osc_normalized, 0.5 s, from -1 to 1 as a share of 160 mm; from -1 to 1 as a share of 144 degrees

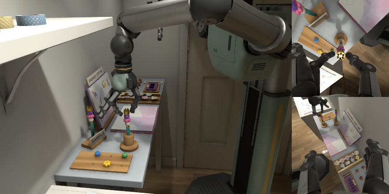R 415 -234 372, 53 43 -73, 71 -69 11, 126, tips 0 -75 145, 23 74 147, 0 74 147, -23 74 147. L 582 147 157, -1 1 -100, -97 -25 0, 28, tips 0 23 145, 23 -98 133, 0 -22 147, -23 -102 129. Camera 677 929 519, -20 -91 -37, -98 22 -2

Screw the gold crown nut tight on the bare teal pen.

[-0.001, -0.002, 0.000, 0.000, 0.000, 0.000, -1.00, 0.000, 0.000, 0.000, 0.000, 0.000, 0.000, 0.000, 0.000, 0.000, 0.000, 0.000, 0.000, 0.000, -0.002, 0.010, 0.000, 0.000, 0.005, 0.71, 0.000, -0.026, 0.000, 0.000, -0.008, -0.003, 0.000, 0.039, 0.002, 0.000, 0.000, 0.000]
